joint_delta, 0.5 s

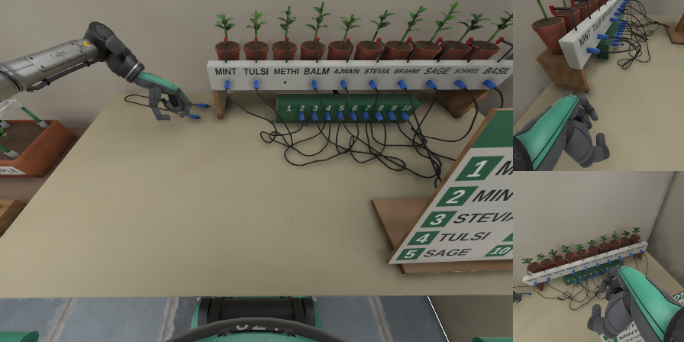R joints 96 82 -19 119 -75 107 -90, 365 -289 426, 21 62 -76, 83 -52 -20, 14, tips 17 26 106, 17 68 108, 6 43 74, -10 41 66, -22 39 60. L joints 100 40 -94 51 -52 81 145, 597 241 64, -48 -14 -87, -59 78 21, 14, tips 17 -26 106, 17 -68 107, 6 -43 75, -10 -40 66, -22 -39 60. Torso joints 177. Base. Head 0 43. Camera 171 0 409, 57 0 -82, 0 -100 0

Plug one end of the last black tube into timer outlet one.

Rt500500499i499500500m500500500r500499500l500500500 L460532528498537361599500t500500500i499500500m500500500r499500500l500500500 B500500500
